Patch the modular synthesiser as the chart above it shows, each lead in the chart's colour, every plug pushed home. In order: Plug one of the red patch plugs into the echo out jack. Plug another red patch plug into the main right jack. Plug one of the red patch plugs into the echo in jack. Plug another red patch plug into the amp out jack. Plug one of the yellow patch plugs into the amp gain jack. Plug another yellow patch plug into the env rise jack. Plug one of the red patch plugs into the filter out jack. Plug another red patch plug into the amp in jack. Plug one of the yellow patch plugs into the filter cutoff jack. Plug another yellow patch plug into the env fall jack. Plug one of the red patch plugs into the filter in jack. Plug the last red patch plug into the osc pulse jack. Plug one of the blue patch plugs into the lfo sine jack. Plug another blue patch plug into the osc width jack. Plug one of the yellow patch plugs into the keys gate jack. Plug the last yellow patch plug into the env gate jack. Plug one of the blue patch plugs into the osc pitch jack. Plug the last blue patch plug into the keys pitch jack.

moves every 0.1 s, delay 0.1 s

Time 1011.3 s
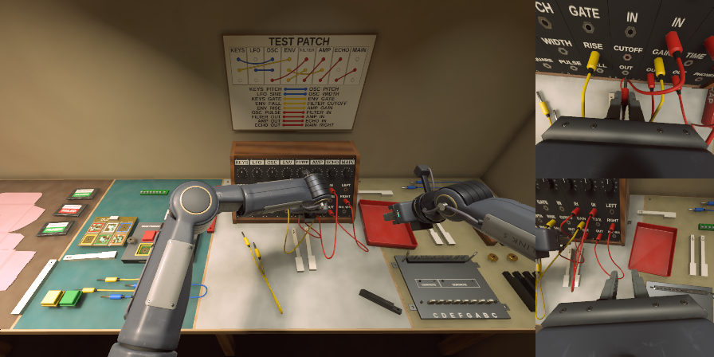C542 R590633357491585552598500518024e614557255 L534665384500593537600500501012e464593330 E500542

L499504509
L499502505
hold
hold
L499503506
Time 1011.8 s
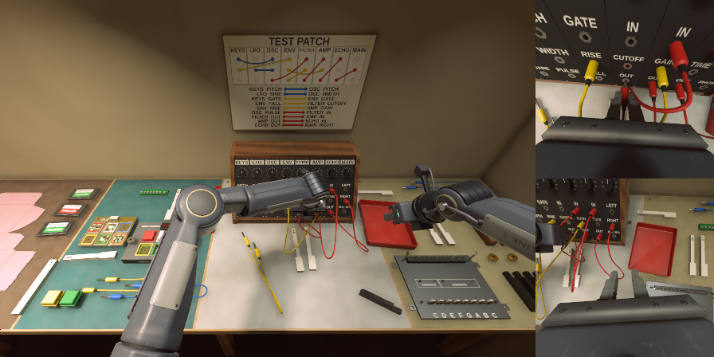C542 R590633357491585552598500518024e614557255 L534667388499593537600501500012e466596330 E500542

L499507513
L499510518
L499511518
L499510516
R499500501 L499506509
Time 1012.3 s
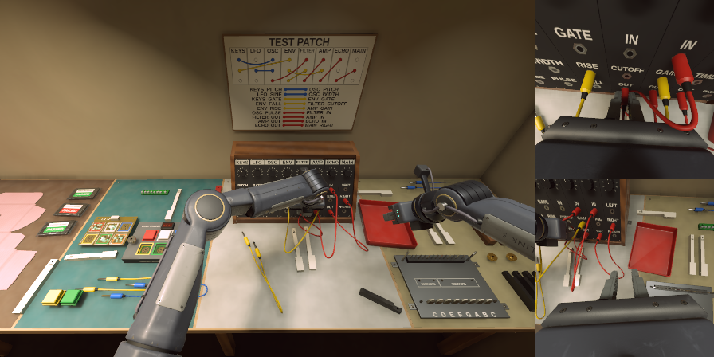C542 R591633358491585552598500518024e614558256 L534670393498593536600501501012e470600332 E500542

L498503505502501499500
L498501501
L499500500
L499500500
hold
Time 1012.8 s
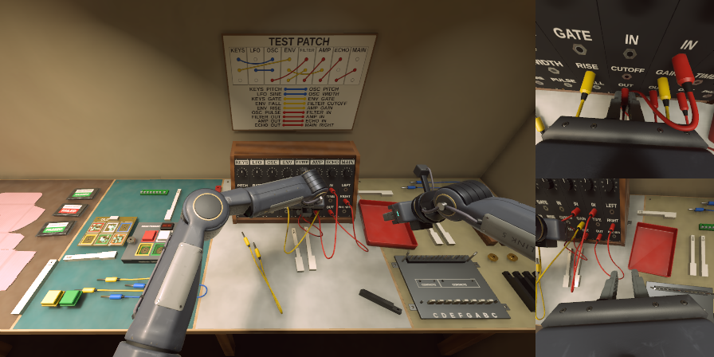C542 R590633358491585552598500518024e614558255 L534670392499593536600501500012e469599331 E500542

hold
L499500500501500499512
hold
hold
hold
hold
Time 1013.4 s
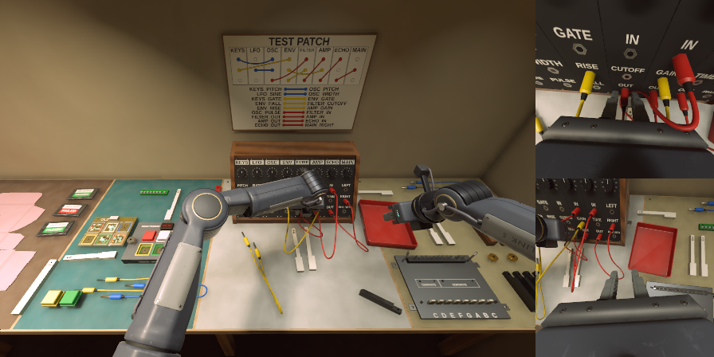C542 R590633357491585552598500518024e614558255 L534670392500593537600500500024e468599331 E500542

hold
L499496499
L499484494
R497499498 L500469487
R484499493501500500500 L500456482499499500500
R470500487 L499451479497498500500
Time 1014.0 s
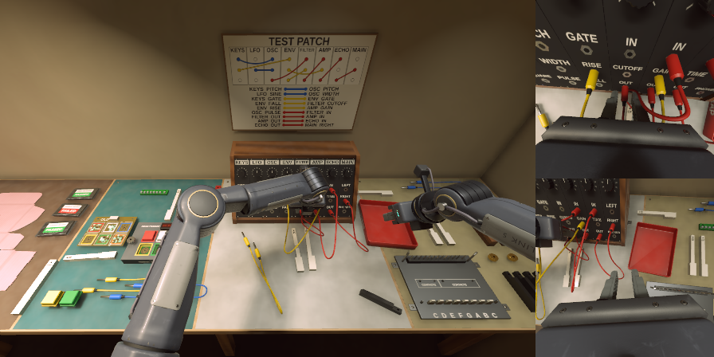C542 R590633357491585552598500518024e614557255 L534664390500593537600500500024e466595330 E500542

R458501483 L496449478494497499500
R451501482499499499500 L492451478491497498500
R448502482495498498500 L479458478490499497500
R448504483491498497500 L465469479489501497500
R447505484490499497500 L454480481489503497500
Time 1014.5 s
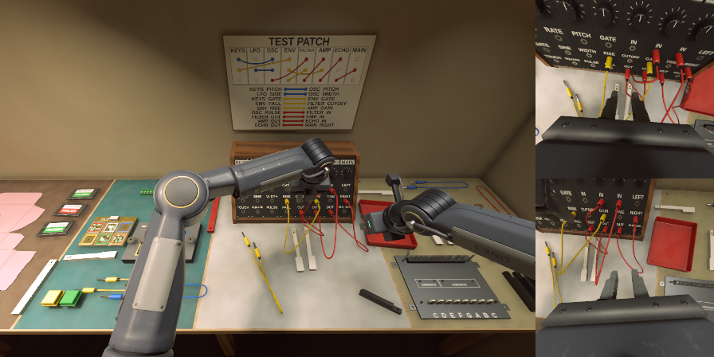C542 R569634350491586550598499519024e603548257 L530639379501596527600498504024e460581326 E500542

R448505485490501497500e499507539 L449489483489505498500
R447507487492503499500e498510545 L445493484491507498500e448498494
R448508489495506500500e492510547 L446495485494508499500e449498490
R446510491499508502500e485509547 L445496485499507500500e448494483
R446512494503509503503e478509547 L445497485504507500500e447490476
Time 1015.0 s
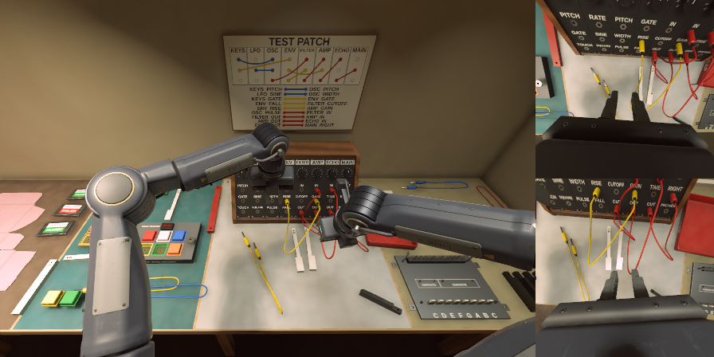C542 R543638343496593537599498515024e600550276 L505633371506599511600494495024e435577323 E500542

R448515498507508503500e472509547 L447498486510505500500e447487469
R449516501510507503500e465511548 L448498488514503501500
R450519505513504503500e460515549 L450499489517501501500
R452522510515501502505e455520549 L451500489518500500500
R454524514515498501500e452526547 L451500489518500500500
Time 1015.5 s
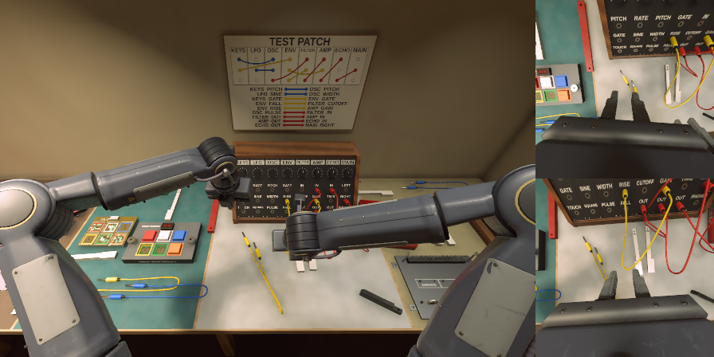C542 R517646343497587549600501503027e584556301 L478632364507596529599497486024e409570305 E500542

R455525516515495500500e452530542 L449500489516500500500
R458526518513494500500 L449501489511501500500
R461528519511495500500 L450502489506502500500
R468530521507497500500 L457502491503502500500e480502461
R474533522504499500503 L465501492502502500500
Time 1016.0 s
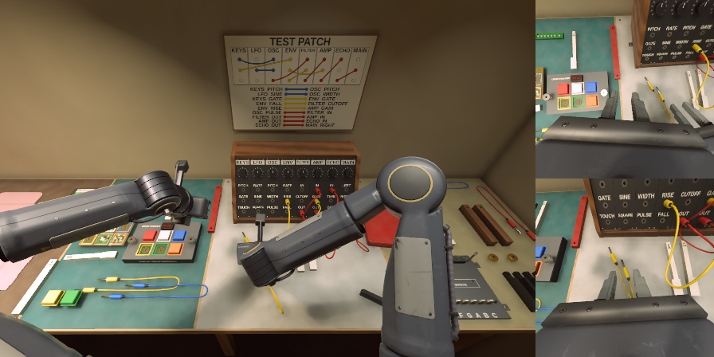C542 R494660352493573568599500510029e560571321 L452632359508586551599500484024e393563277 E500542

R485531522 L481500495
R493527518 L493500498
R499514511
R501505504 L501499499
hold
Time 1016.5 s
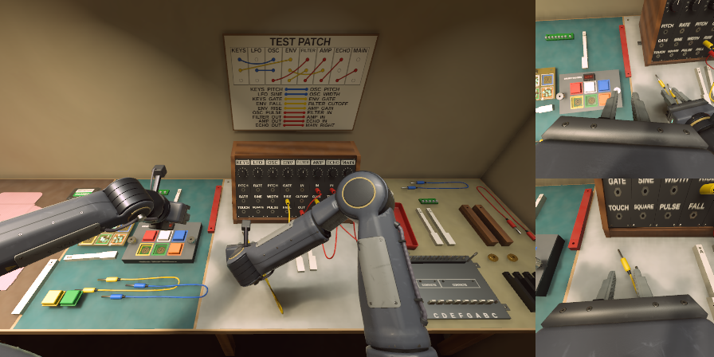C542 R486675361493571570599499511032e550584328 L442633357509585552598500482024e389564268 E500542

hold
hold
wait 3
R503499499 L502499499
L503499499
hold
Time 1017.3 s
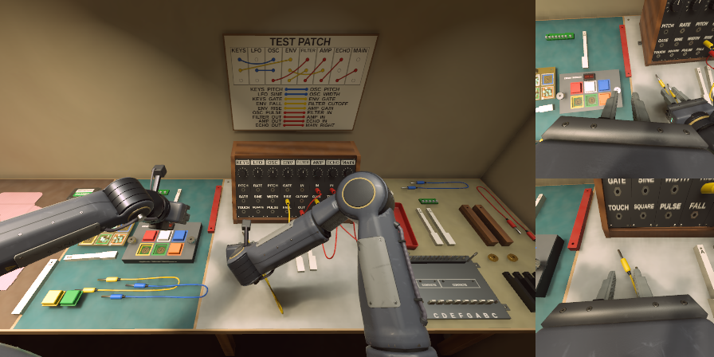C542 R486675362492571570599500511032e551584328 L442633357509585552598500483024e389564268 E500542

hold
hold
R500504507
R499510514500501500500
R499513516
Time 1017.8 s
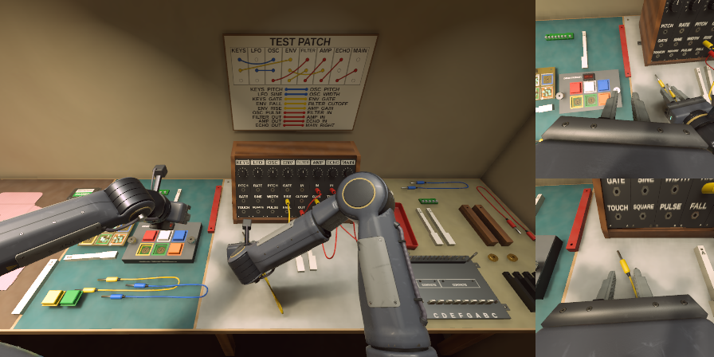C542 R486676364493571570599500511032e551585329 L443633357509585552598500483024e389564269 E500542

R499513513
R500511511
R500510508
R500505504
R500503500500500501500
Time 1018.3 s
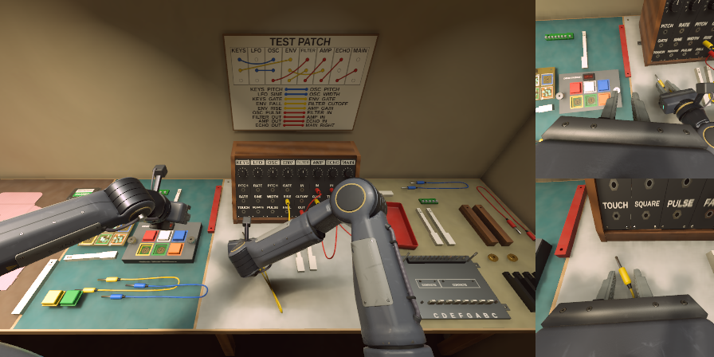C542 R485682370493571571599499510032e550591331 L443633357509585552598500483024e389564269 E500542

R500503499500500501468
hold
hold
hold
R500503498
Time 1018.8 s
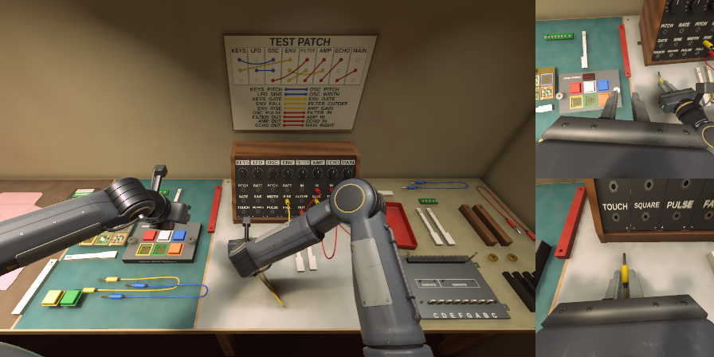C542 R485682371493570571599499510012e549591331 L443633357509585552598500483024e389564269 E500542

hold
hold
hold
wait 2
R500487497
R500470496499499500500
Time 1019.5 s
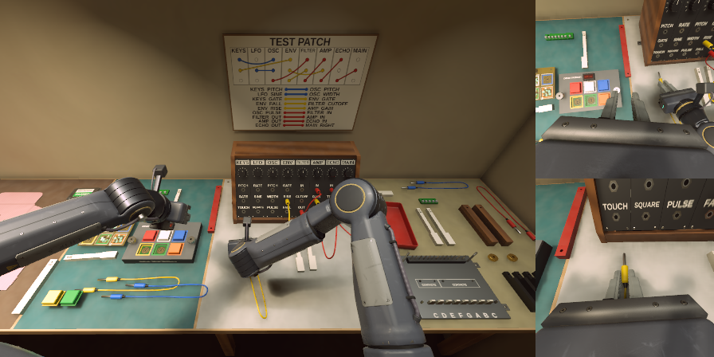C542 R485682370493570571600500510012e550591331 L443633357509585552598500483024e389564269 E500542

R500452498501497501500
R500446500503496501500
R500442503503496501500
R500443504503496501500
R501443503502497501500e519471481
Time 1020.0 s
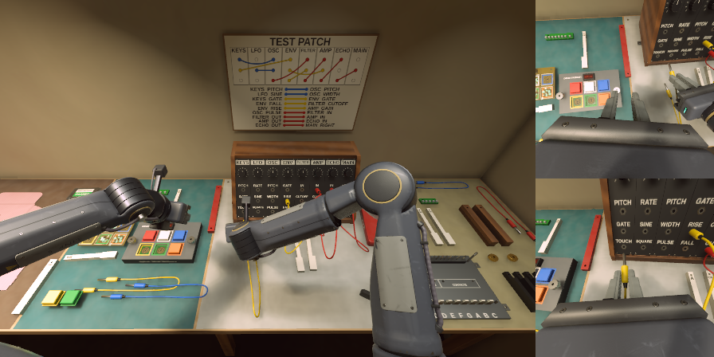C542 R485656371488568572599501516012e556575324 L443633357509585552598500483024e389564268 E500542

R502441502502498501500
R502443504502497501500
R502442506502496501500
R502442508503496501500
R502442508504495501500
